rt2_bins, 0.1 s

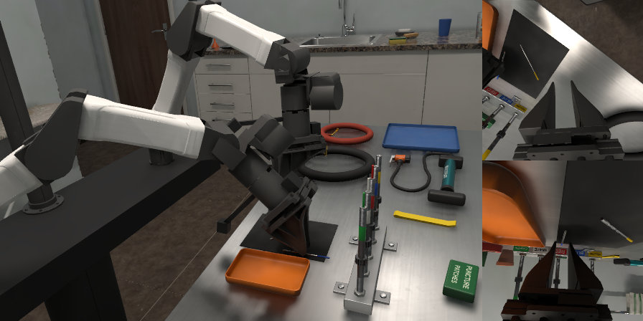R 549 98 19, 72 9 -69, -11 99 0, 20. L 451 227 80, 8 -14 -99, -69 71 -16, 26. Camera 773 -459 449, -47 79 -39, 87 48 -8

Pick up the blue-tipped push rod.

0 128 128 127 128 128 128 187 128 128 128 128 128 128 168
